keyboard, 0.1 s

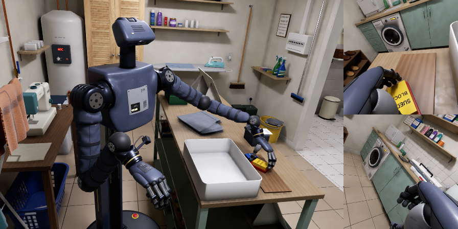R -2 565 618, 27 94 -20, 75 -34 -57, 40, tips 15 19 124, 21 74 125, 4 74 125, -12 75 122, -27 77 109. L 524 727 1117, -16 96 -23, -71 5 70, 89, tips 15 5 125, 21 -99 125, 4 -99 126, -13 -99 122, -28 -98 106. Base. Camera 769, 3 40 92, 100 -7 0

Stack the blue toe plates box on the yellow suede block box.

L> a1 r9 w5 q3
